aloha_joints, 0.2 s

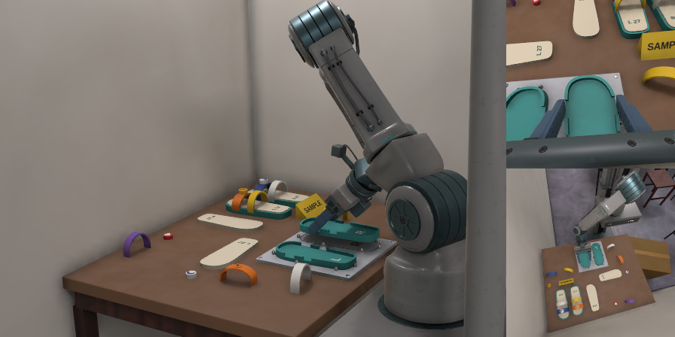R joints 21 45 -42 123 106 60 39, 445 -345 47, 69 0 -73, 0 -100 0, 71. Torso joints 486. Base. Camera -406 1165 665, 54 -79 -27, -83 -55 -5
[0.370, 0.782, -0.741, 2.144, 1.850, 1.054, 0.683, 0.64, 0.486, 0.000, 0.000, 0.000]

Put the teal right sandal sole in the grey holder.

[0.381, 0.806, -0.728, 2.141, 1.872, 1.060, 0.663, 0.55, 0.486, 0.000, 0.000, 0.000]
